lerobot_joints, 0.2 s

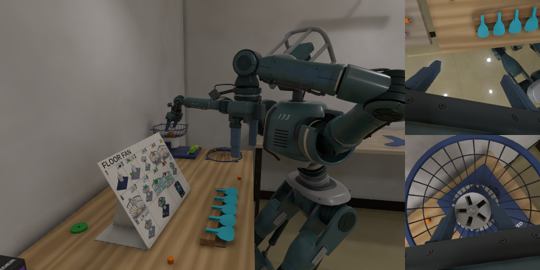R joints 108 76 -105 50 -99 72 -155, 454 -746 174, 26 -33 -91, -77 -64 0, 58. L joints 150 56 -123 105 -56 101 -2, 379 291 330, 0 -1 -100, -71 -71 0, 110. Torso joints 298. Base. Camera 635 856 507, -24 -94 -23, -97 25 0
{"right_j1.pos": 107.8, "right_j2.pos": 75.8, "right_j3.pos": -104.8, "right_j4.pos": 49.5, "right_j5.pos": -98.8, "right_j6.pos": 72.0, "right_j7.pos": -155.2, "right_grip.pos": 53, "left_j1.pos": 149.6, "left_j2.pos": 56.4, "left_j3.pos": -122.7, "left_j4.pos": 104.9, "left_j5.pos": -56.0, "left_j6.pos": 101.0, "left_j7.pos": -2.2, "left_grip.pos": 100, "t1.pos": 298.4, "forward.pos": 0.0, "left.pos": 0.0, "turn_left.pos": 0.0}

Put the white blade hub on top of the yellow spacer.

{"right_j1.pos": 107.8, "right_j2.pos": 75.9, "right_j3.pos": -104.7, "right_j4.pos": 49.7, "right_j5.pos": -98.9, "right_j6.pos": 72.1, "right_j7.pos": -155.1, "right_grip.pos": 67, "left_j1.pos": 149.6, "left_j2.pos": 56.4, "left_j3.pos": -122.7, "left_j4.pos": 104.9, "left_j5.pos": -56.0, "left_j6.pos": 101.1, "left_j7.pos": -2.2, "left_grip.pos": 100, "t1.pos": 298.4, "forward.pos": 0.0, "left.pos": 0.0, "turn_left.pos": 0.0}
